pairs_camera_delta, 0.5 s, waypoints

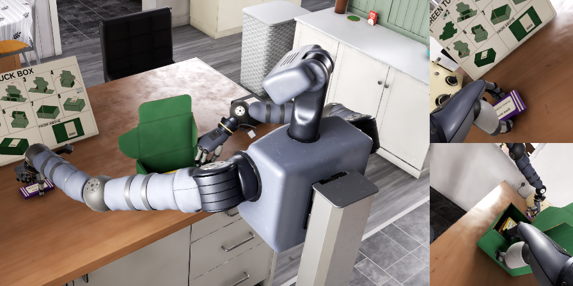R -28 81 1879, -20 84 51, -80 17 -58, 6, tips 16 41 123, 23 62 125, 6 61 123, -10 43 56, -22 42 51. L -579 142 1797, -6 82 57, 61 48 -63, 50, tips 15 -13 125, 24 -78 126, 6 -77 125, -10 -40 66, -22 -39 59. Base. Camera 2129, 6 -82 -57

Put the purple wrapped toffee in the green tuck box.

R: position x=+0 y=+1 z=+1 rotation rx=-0.3 ry=+0.1 rz=-0.2 grip=-5 thumb thumb_x=-1 thumb_y=+10 thumb_z=-4 index index_x=-1 index_y=-6 index_z=-2 middle middle_x=+0 middle_y=-2 middle_z=-1 ring ring_x=+0 ring_y=+0 ring_z=+0 little little_x=+1 little_y=+0 little_z=+0 | L: position x=+0 y=+1 z=+1 rotation rx=-0.3 ry=+0.5 rz=+0.1 grip=-17 thumb thumb_x=+0 thumb_y=-6 thumb_z=+0 index index_x=+0 index_y=+5 index_z=+0 middle middle_x=+0 middle_y=+4 middle_z=+0 ring ring_x=+0 ring_y=+0 ring_z=-1 little little_x=+0 little_y=+0 little_z=+0 | base forward=+0 left=+0 turn_left=+0.1
